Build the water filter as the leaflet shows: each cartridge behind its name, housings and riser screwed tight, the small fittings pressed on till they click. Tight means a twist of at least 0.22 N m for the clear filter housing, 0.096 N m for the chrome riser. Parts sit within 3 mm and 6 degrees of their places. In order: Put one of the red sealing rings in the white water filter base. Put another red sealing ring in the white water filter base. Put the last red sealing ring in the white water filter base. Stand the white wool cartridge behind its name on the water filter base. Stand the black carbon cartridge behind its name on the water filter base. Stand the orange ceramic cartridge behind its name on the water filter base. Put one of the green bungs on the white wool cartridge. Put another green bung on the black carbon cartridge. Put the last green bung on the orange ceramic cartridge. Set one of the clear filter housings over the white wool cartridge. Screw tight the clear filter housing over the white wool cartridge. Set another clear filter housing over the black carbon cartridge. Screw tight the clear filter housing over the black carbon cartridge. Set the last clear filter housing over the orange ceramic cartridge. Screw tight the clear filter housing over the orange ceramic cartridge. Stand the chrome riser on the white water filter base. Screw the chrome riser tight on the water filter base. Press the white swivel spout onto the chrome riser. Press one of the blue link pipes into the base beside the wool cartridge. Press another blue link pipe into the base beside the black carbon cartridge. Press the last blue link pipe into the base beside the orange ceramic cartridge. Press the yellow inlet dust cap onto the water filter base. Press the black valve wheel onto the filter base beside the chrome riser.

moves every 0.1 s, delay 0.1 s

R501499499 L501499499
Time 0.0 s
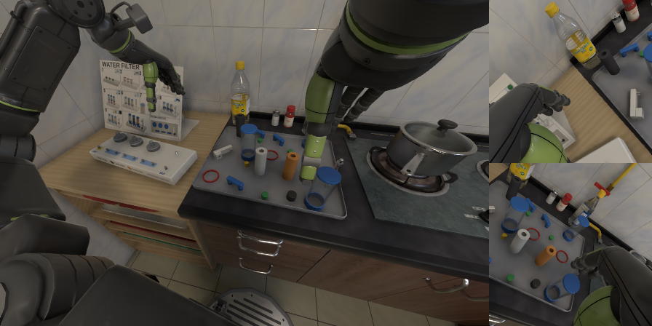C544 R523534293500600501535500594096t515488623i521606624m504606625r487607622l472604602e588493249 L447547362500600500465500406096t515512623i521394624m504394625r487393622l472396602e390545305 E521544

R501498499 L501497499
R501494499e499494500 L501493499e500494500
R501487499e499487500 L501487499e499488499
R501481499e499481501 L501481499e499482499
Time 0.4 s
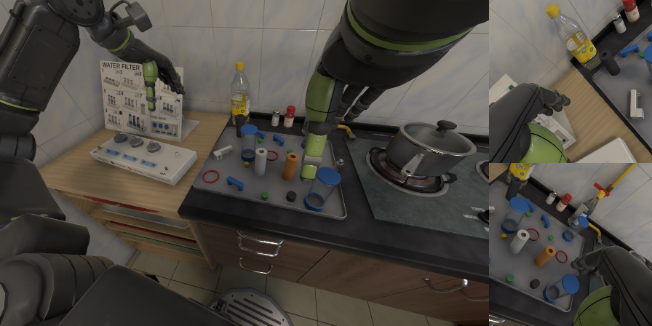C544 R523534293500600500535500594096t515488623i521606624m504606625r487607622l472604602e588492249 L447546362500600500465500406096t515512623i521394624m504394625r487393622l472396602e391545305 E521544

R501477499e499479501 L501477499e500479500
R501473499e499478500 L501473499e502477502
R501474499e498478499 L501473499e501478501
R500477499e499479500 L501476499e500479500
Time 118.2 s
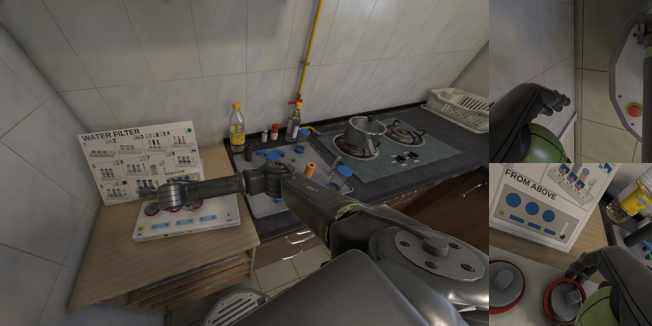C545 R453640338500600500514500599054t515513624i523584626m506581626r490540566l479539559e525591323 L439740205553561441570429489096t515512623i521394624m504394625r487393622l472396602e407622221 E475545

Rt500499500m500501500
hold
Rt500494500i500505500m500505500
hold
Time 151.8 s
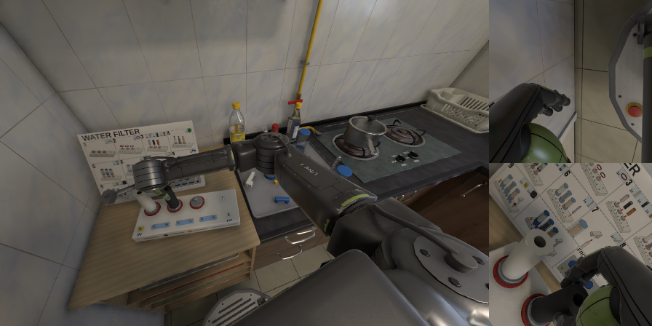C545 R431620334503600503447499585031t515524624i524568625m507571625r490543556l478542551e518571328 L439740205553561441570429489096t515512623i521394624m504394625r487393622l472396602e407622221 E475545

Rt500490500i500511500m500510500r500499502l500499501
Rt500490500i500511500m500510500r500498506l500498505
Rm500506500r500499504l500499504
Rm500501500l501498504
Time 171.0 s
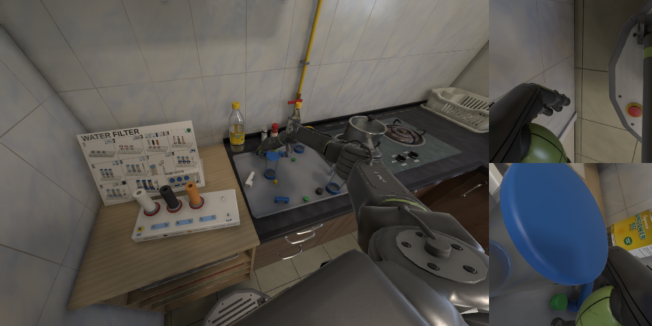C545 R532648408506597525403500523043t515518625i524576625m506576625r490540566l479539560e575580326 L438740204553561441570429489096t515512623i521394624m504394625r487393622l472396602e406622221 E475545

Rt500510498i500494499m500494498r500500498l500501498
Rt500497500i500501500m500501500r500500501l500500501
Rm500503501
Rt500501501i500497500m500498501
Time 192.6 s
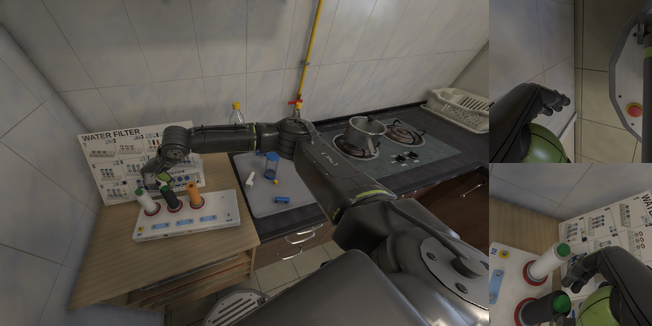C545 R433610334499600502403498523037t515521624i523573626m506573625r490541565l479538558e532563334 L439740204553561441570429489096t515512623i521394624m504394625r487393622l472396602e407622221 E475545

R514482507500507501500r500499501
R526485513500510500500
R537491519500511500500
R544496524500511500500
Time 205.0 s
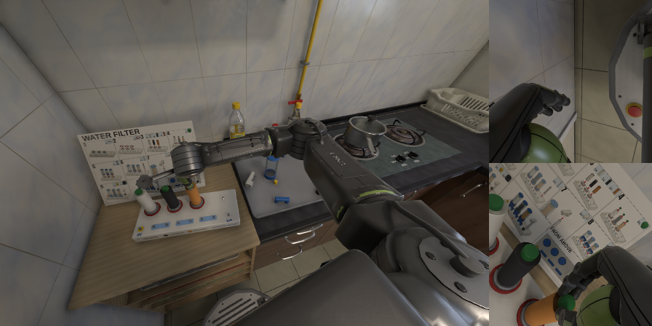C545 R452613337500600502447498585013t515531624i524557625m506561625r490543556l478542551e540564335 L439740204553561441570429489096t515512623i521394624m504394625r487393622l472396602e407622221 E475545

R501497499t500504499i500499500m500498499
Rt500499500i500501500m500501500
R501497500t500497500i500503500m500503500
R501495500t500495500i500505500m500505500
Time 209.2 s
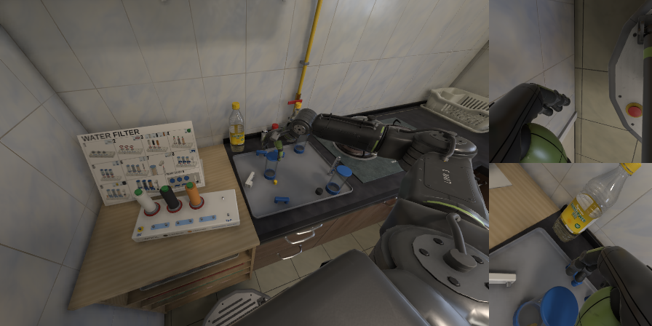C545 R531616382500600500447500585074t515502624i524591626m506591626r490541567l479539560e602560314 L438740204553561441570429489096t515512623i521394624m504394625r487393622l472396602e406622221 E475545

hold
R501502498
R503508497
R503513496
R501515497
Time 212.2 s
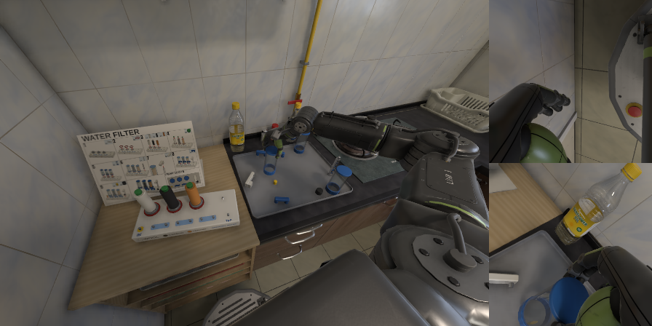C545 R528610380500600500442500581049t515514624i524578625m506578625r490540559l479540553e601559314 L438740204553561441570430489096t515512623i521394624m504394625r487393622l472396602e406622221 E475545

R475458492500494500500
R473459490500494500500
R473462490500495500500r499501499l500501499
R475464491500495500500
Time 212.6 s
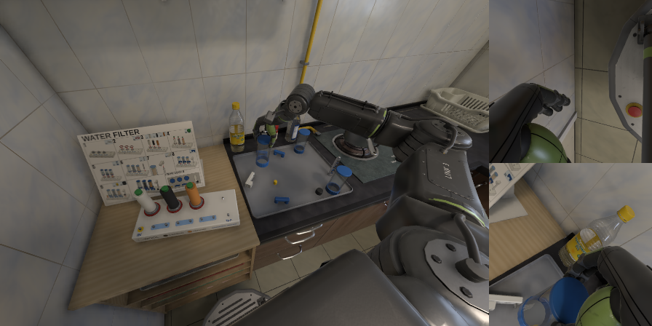C545 R519596378500600500435500576049t515514624i524578625m506578625r490541557l479540552e598556317 L438740204553561441570429489096t515512623i521394624m504394625r487393622l472396602e407622221 E475545

R479471493500496500500
R484477494500497500500t500521497r500501499l500501500
R490485495
hold
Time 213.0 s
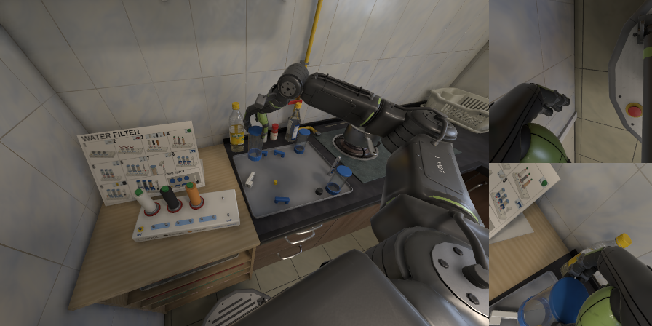C545 R511585375500600500431500573049t515514624i524578625m506578625r490542556l478542551e592553322 L438740204553561441570429489096t515512623i521394624m504394625r487393622l472396602e407622221 E475545

hold
hold
hold
hold
B500500507
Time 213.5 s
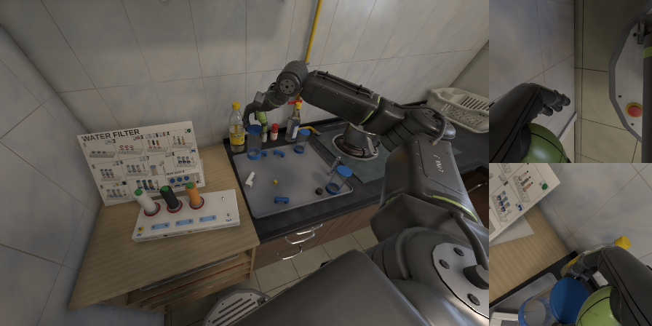C545 R511584375500600500431500573049t514514624i524578625m506578625r490543556l478542551e592552322 L438740204553561441570429489096t515512623i521394624m504394625r487393622l472396602e407622221 E475545

B500500518
R499498499 B500500532
B500500543
Rt502522497m500489498 B500500554
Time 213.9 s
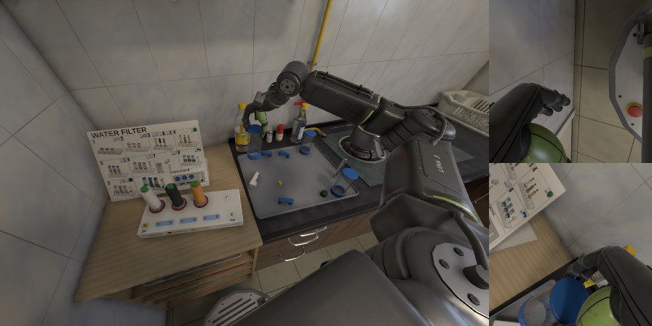C545 R510584375500600500431500573049t514514624i524578625m506578625r490543556l478542551e589552324 L438740204553561441570430489096t515512623i521394624m504394625r487393622l472396602e406622219 E475545

B501499563
B501499570
B500500575
B500500576
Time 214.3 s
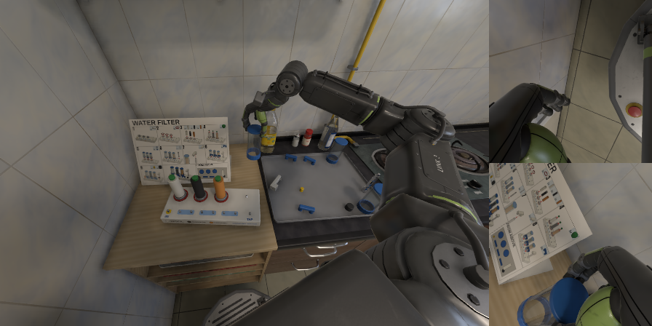C545 R510584375500600500431500573049t514514625i524578625m507578626r490543556l478542551e588552325 L438740204553561441570429489096t515512623i521394624m504394625r487393622l472396602e407622218 E475545

B500500576
B500500574
B500500569
B501499562
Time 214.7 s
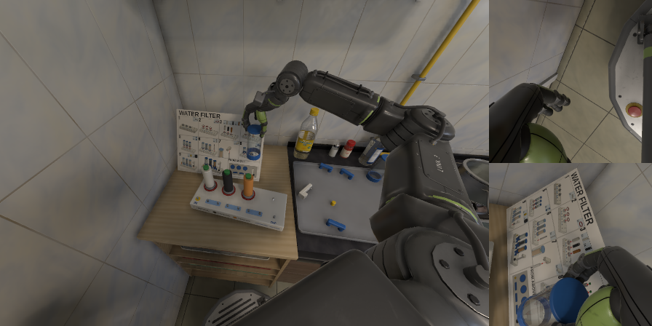C545 R511584375500600500431500573049t514514625i524578625m507578626r490543556l478542551e589552324 L438740204553561441570429489096t515512623i521394624m504394625r487393622l472396602e407622218 E475545

B501499552
B500500541
B500500529
B500500517
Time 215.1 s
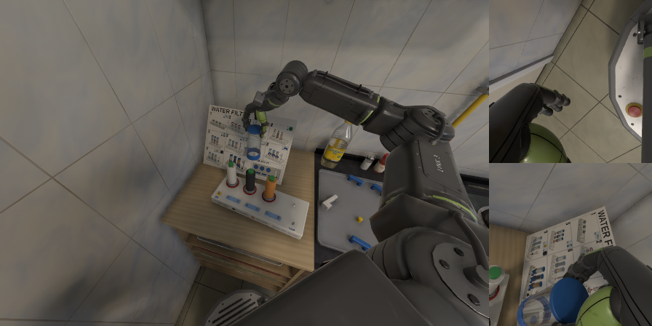C545 R510584375500600500431500573049t514514625i524578625m507578626r490543556l478542551e591552323 L438740204553561441570429489096t515512623i521394624m504394625r487393622l472396602e407622220 E475545

hold
Rt503522496
hold
hold
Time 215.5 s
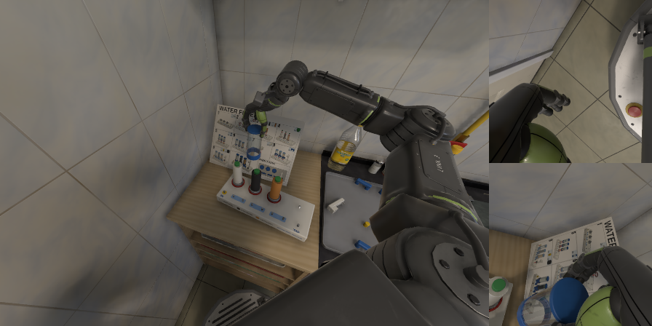C545 R511584375500600500431500573049t515514625i524578625m507578626r490543556l478542551e592552322 L438740204553561441570429489096t515512623i521394624m504394625r487393622l472396602e407622221 E475545

hold
hold
hold
Re502490498
R500498499e503484497
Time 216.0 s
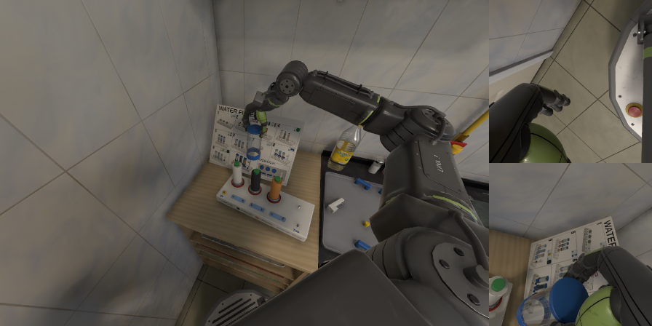C545 R510584375500600500431500573049t516514625i524578625m507578626r490543556l478542551e592551322 L438740204553561441570429489096t515512623i521394624m504394625r487393622l472396602e407622221 E475545

R501497499e502482497
Re501482497
R501498499e500481497
Re500483497
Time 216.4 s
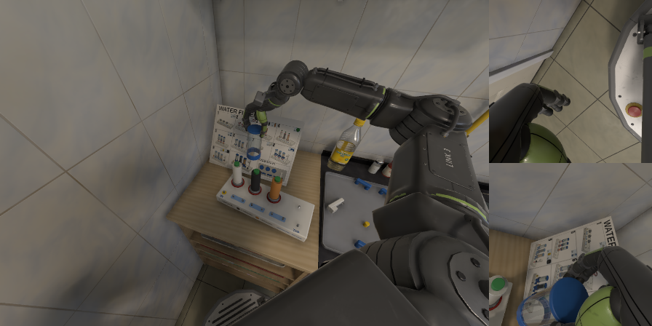C545 R510584375500600500431500573049t516514625i524578625m507578626r490543556l478542551e593543320 L438740204553561441570429489096t515512623i521394624m504394625r487393622l472396602e406622221 E475545

R500498499501500500500e498484498
R500498499t500521496e498482497
R501498499e499483496
Re498488498
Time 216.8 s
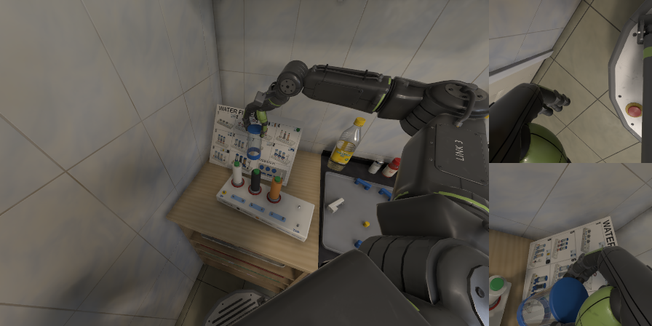C545 R510584375500600500431500573049t515514624i524578625m507578626r490543556l478542551e592536319 L438740204553561441570429489096t515512623i521394624m504394625r487393622l472396602e407622221 E475545

R500498499
hold
hold
R500488498500502499500
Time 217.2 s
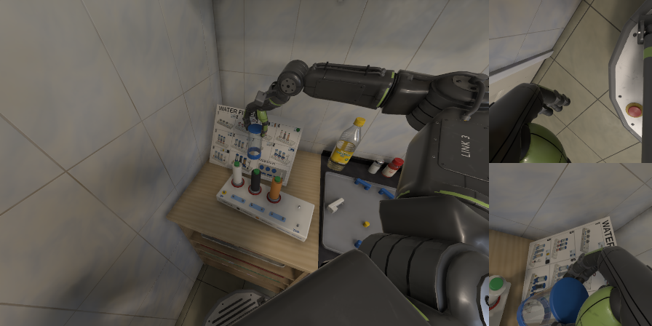C545 R510584375499600500431499572049t515514624i524578625m507578626r490543556l478542551e592535319 L438741204553561441570429489096t515512623i521394624m504394625r487393622l472396602e407622221 E475545

R499477498500503500500
R496466497500505500500
R494463495500508500500
R490468492501510500500
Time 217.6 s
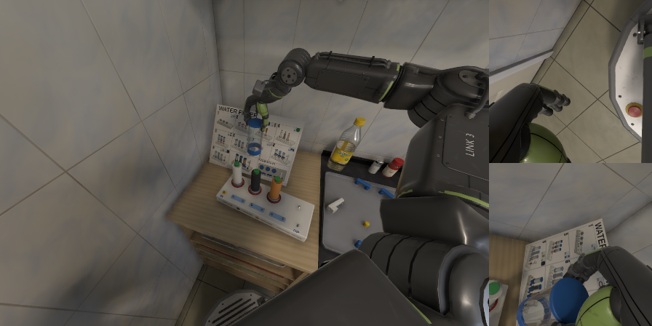C545 R510574375500600500436500577049t515514624i524578625m507578626r490543556l478542551e590530318 L438741204553561441570429489096t515512623i521394624m504394625r487393622l472396602e407622221 E475545

R487478490501511499500e488481500
R483493487500512499500
R480507486500512500500
R478520485500510500500
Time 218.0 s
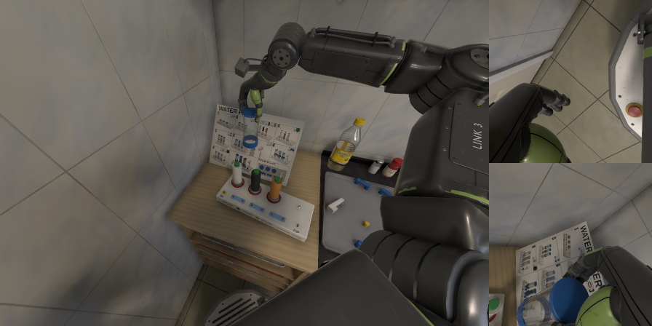C545 R504568371500600500450500586049t515514624i524578625m507578626r490543556l478542551e585524320 L438741205553561441570429489096t515512623i521394624m504394625r487393622l472396602e407622221 E475545

R479526485500508500500
R483525486500505500500
R488518490500503500500e488499505
R494509494
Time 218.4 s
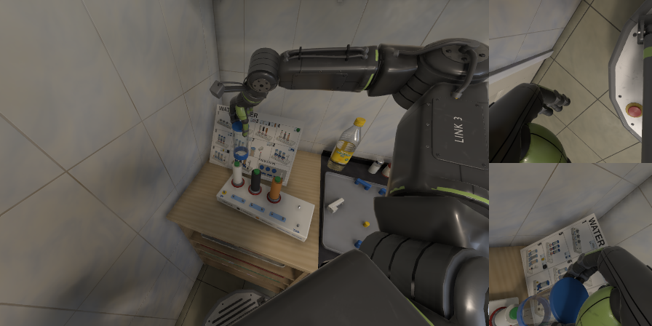C545 R496578365500600500459500591049t515514624i524578625m507578626r490543556l478542551e579524322 L439741204553561441570429489096t515512623i521394624m504394625r487393622l472396602e407622221 E475545

R498502497
hold
hold
hold
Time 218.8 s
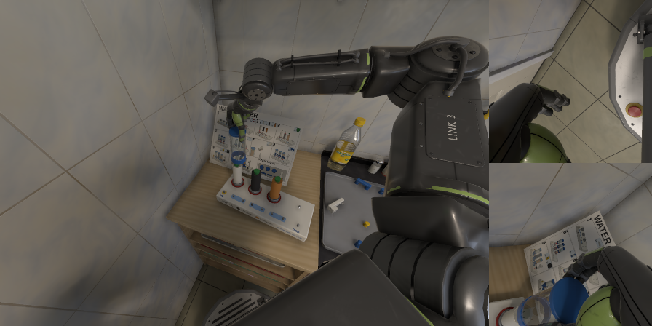C545 R494580364500600500459500591049t515514624i524578625m507578626r490543556l478542551e578524323 L438740204553561441570429489096t515512623i521394624m504394625r487393622l472396602e407622221 E475545

hold
hold
R501498500
hold
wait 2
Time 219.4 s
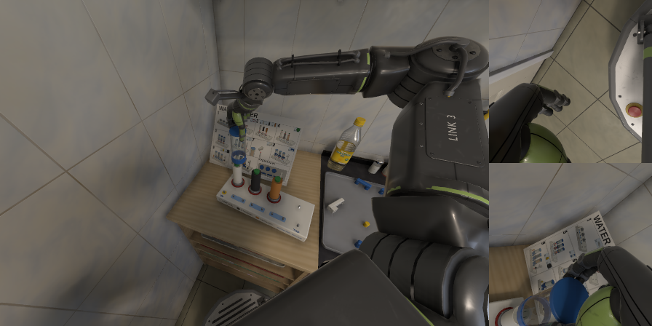C545 R494580365500600500459500591049t515514624i524578625m507578626r490543556l478542551e578524323 L438740204553561441570429489096t515512623i521394624m504394625r487393622l472396602e407622221 E475545

R497506495
R494514492t502522496
R494523492
R497528495
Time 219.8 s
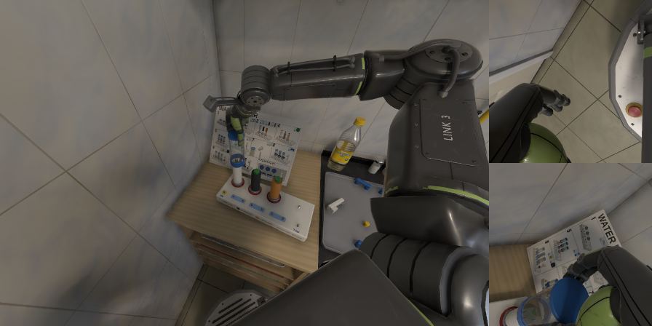C545 R493586363500600500459500591049t515514624i524578625m507578626r490543556l478542551e577525324 L438740204553561441570429489096t515512623i521394624m504394625r487393622l472396602e407622221 E475545

R499531497e495510506
R501531499e494511506
R501531499e495512506
R501530498
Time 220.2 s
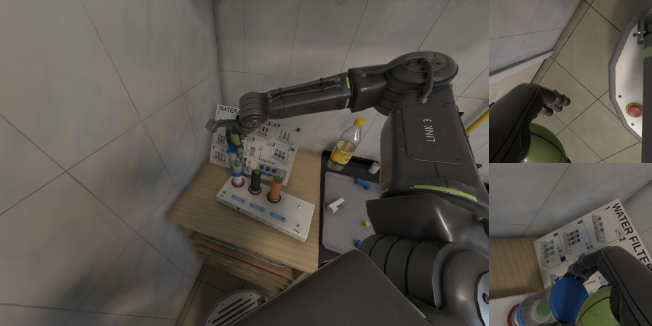C545 R492600362500600500460501591049t515514624i524578625m507578626r490543556l478542551e575530327 L439740204553561441570429489096t515512623i521394624m504394625r487393622l472396602e407622221 E475545

R500525498
R500519499
R501510500
R501502499
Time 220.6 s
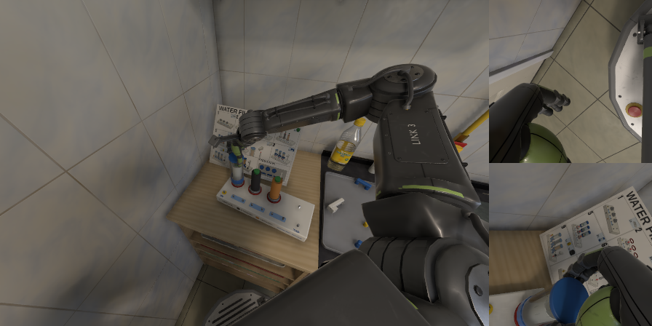C545 R492608362500600500460501591049t515514624i524578625m507578626r490543556l478542551e574535329 L439740204553561441570429489096t515512623i521394624m504394625r487393622l472396602e407622221 E475545

R500498499501500500500
hold
hold
hold
R501501499
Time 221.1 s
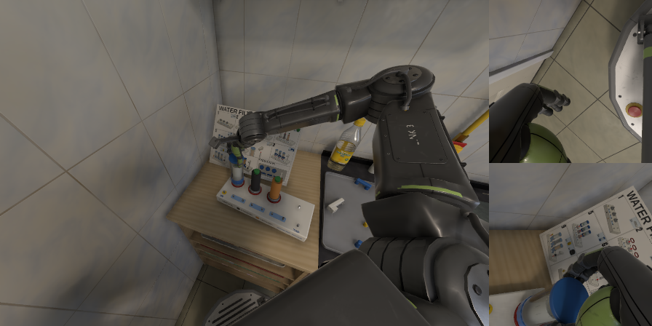C545 R492608362500600500460500591049t515514624i524578625m507578626r490543556l478542551e574535329 L439740204553561441570429489096t515512623i521394624m504394625r487393622l472396602e407622221 E475545

R502503500
R502504500
R501504500
R500505499
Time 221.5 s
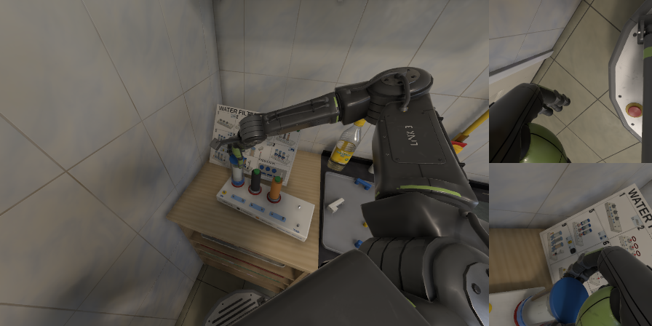C545 R493610363500600500460500592049t515514624i524578625m507578626r490543556l478542551e574536329 L438740204553561441570429489096t515512623i521394624m504394625r487393622l472396602e407622221 E475545

R500505499
R500505497
R500498498
hold
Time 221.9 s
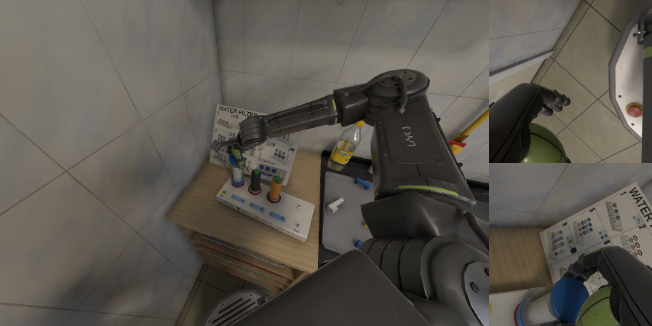C545 R493611363500600501460500592049t515515624i524579626m507579626r490543556l478542551e573536329 L438741205553561441570429489096t515512623i521394624m504394625r487393622l472396602e407622221 E475545

hold
R500499498
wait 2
R500499498500506500500t502519497
R500499498500513500500t502517497i498490498m500489497
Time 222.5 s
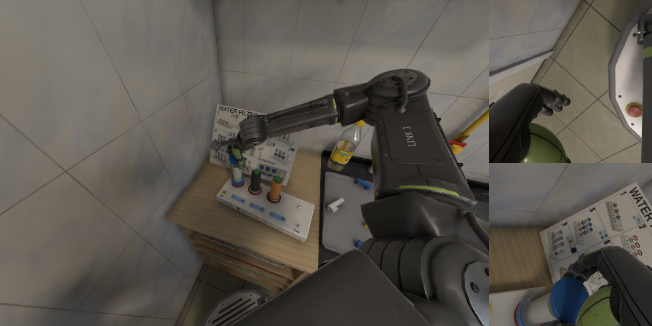C545 R493611363500600500461500592049t515515624i524579626m507579626r490543556l478542551e573536329 L438740204553561441570429489096t515512623i521394624m504394625r487393622l472396602e407622221 E475545

R500499497500524500500t502516498
R500499497501533500500t502515498i499491499m500490497e470496507
R500498497501542500500t502514498
R500498497501549500500e455498507
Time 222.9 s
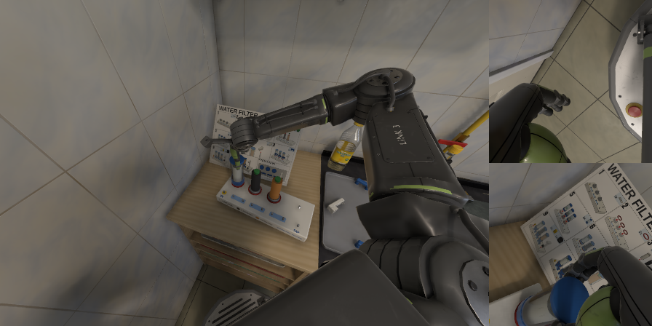C545 R493611363500600500491500600050t515515624i524579625m507579626r490543556l478542551e566536331 L438740204553561441570429489096t515512623i521394624m504394625r487393622l472396602e407622220 E475545

R500498497501552500500m499490498
R500498497501552500500t501513499
R500498496501552500500e459509502
R500498496501550500500
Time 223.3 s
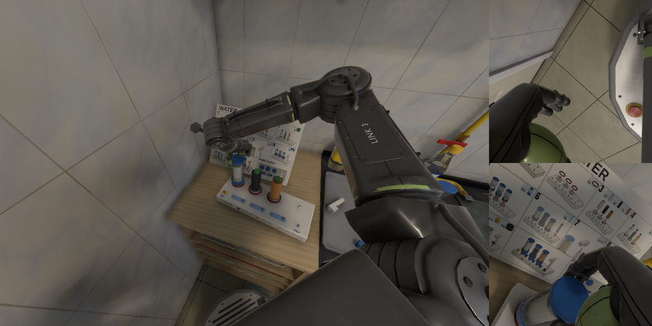C545 R493611363500600500560500580050t516515624i524579626m506579626r490543556l478542551e549537333 L439740204553561441570429489096t515512623i521394624m504394625r487393622l472396602e407622220 E475545

R499498496501543499500
R499497496500532499500e477506498
R500497496500518500500t498512499e486499498
hold
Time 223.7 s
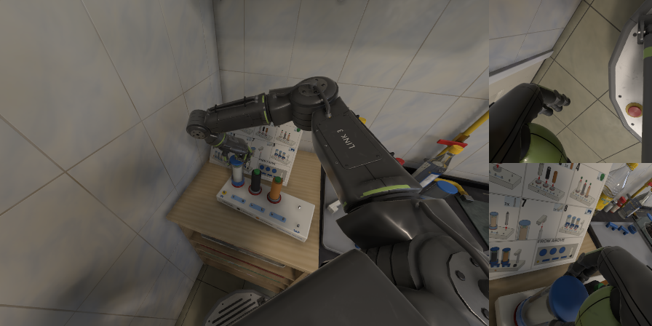C545 R493611362500600500596500527050t517515625i524580626m506579626r490543556l478542551e536540333 L439740204553561441570429489096t515512623i521394624m504394625r487393622l472396602e407622220 E475545

hold
hold
R500498498500500500500
Rt496512498m500491498
R500498498
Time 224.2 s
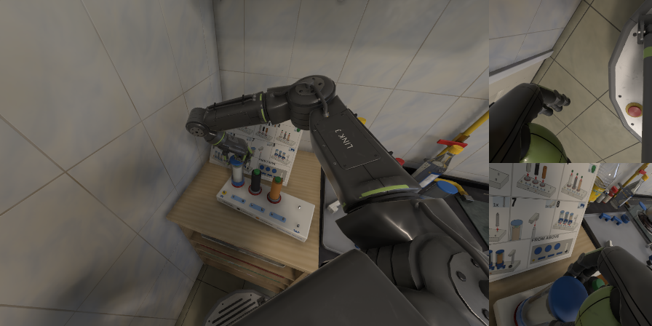C545 R493611363500600500597500524050t517515625i524579626m506579626r490543556l478542551e536540333 L439741204553561441570429489096t515512623i521394624m504394625r487393622l472396602e407622220 E475545

hold
R500498497500498499500t498508499i499495499m500495499
R499498496500492499500t500501500i500499500m500499500
R499498496500484499500t501498500i500502500m500502500
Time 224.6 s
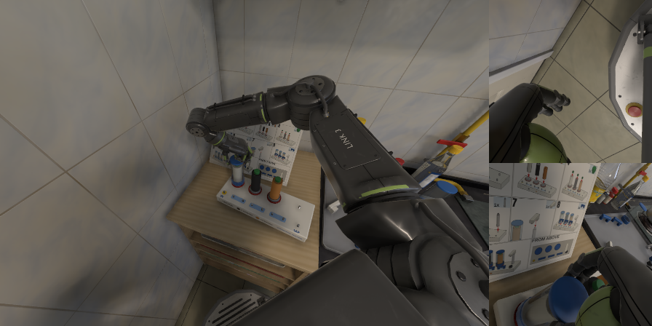C545 R493612362500600500596500526050t516514625i524580626m507579626r490543556l478542551e536540333 L439741204553561441570429489096t515512623i521394624m504394625r487393622l472396602e407622220 E475545

R499497497500472500500t500496500i500503500m500504500
R499498499499461500500t500495500i500503500m500504500
R500499501499452499500e529487499
R501500501499448499500
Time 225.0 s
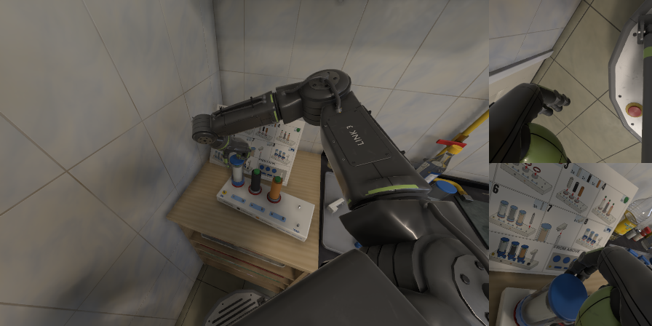C545 R493611362501600500567500574060t517510625i524585626m506584626r490543556l478542551e545536334 L439741204553561441570429489096t515512623i521394624m504394625r487393622l472396602e407622221 E475545

R501499500499446500500
R502499499499446500500m500501500r500500501e547495494
R502500499499446500500
R501500500499447500500t499500500i500499500m500500499r500498503l500500503
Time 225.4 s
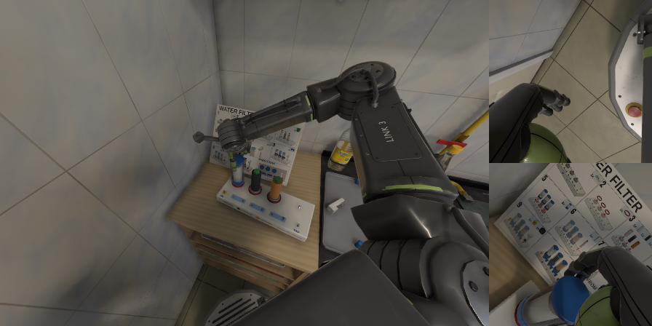C545 R493611362501600500493500600061t517509625i524585626m506585626r490543557l478542551e564534331 L439740204553561441570429489096t515512623i521394624m504394625r487393622l472396602e407622221 E475545

R501499500499450501500t499501500i499499500r500497504l501498505e538505490
R501499500499454501500r500499506l501498506
R501499500500461501500r500500504e517495492
R500499501500468501500m500499500r500500502l500500502
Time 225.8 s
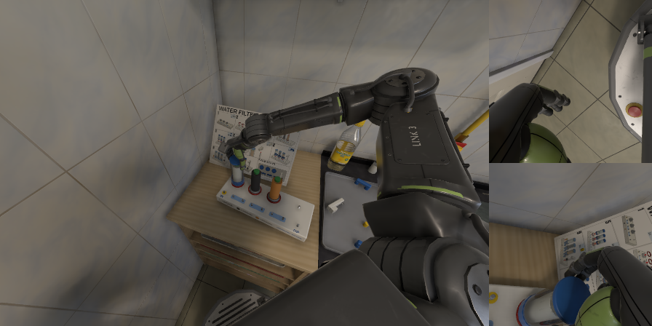C545 R492612362501600500436501577060t516510625i524584626m506584625r490540562l479540557e576535328 L438741204553561441570429489096t515512623i521394624m504394625r487393622l472396602e407622221 E475545

R500498501499471500500t499500500r500500502l500500501
R500499500499471500500r500500502e507515501
R499499499500471500500r500500502l500499501e509529503
R500500499500470500500e506534504
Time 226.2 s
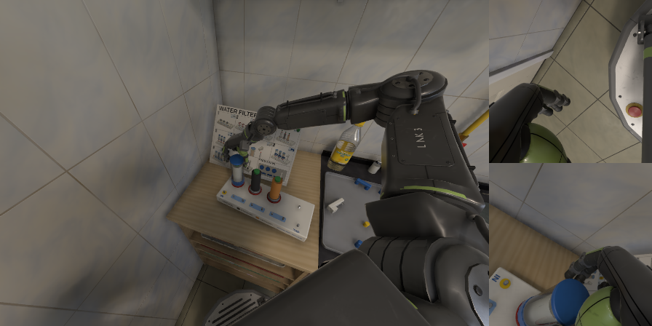C545 R492611363501600500408501538060t515510625i523584626m506584625r490540565l478540558e580540327 L438741205553561441570429489096t515512623i521394624m504394625r487393622l472396602e407622221 E475545

R500500499499469500500r500500501
R499499498499466501500l501500501
R498498497500462501500
R499499498500458500500
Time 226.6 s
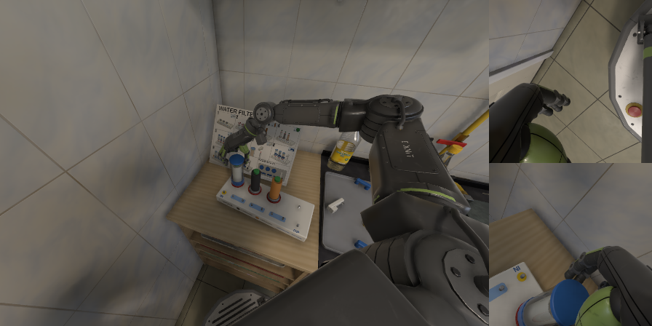C545 R492611362500600500401500489060t515509625i523584626m506584625r490540566l479539560e577550330 L438740204553561441570429489096t515512623i521394624m504394625r487393622l472396602e407622221 E475545

R499499498500452499500
R499499498499448499500t500502500e452509513
R499499498499446500500
R498497498500447500500
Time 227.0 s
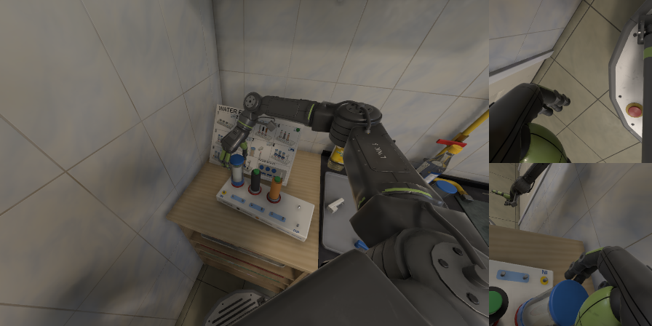C545 R492611362500600500427500432061t516508625i523584626m506584625r490540566l479539560e565554334 L438741204553561441570430489096t515512623i521394624m504394625r487393622l472396602e407622221 E475545

R499498497500456499500t499503499
R499498497500468498500t498504499e463498500
R500498497501482498500t497505500
hold
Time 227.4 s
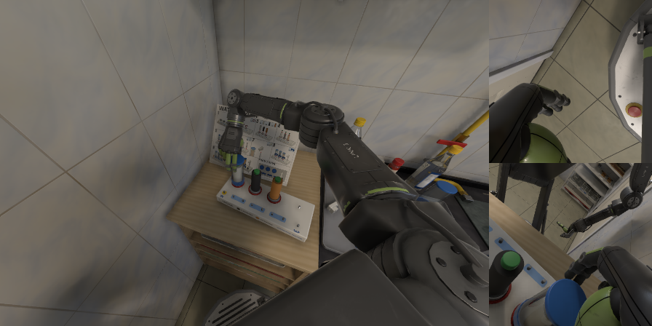C545 R492611362500600499475499403062t516507624i523584626m506584625r490540566l479539560e547556335 L439741204553561441570429489096t515512623i521394624m504394625r487393622l472396602e407622220 E475545

R501498499501499499500t498507500
hold
Rt499507500
Rt500503500i500496500m500495500
